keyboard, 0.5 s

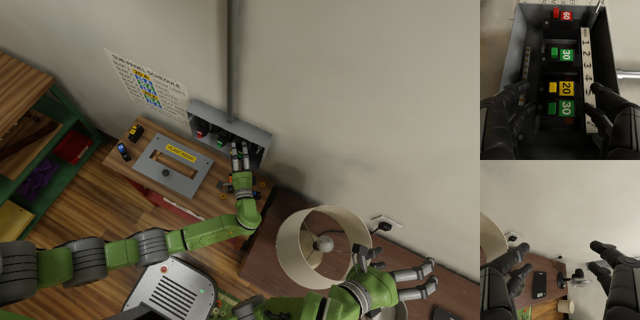R 377 604 16, 87 33 37, 44 -86 -26, 90, tips 18 -53 146, 18 53 147, -18 53 147, -18 -53 147. L 32 883 407, -12 -1 99, 0 -100 -1, 91, tips 18 53 147, 18 -53 147, -18 -43 147, -18 44 147. Base. Camera 1972, 4 92 39, 100 -4 0

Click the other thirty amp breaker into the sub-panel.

R> a1 s1 L> a25 r1 s48 middle 0 -14 1 ring 0 13 1
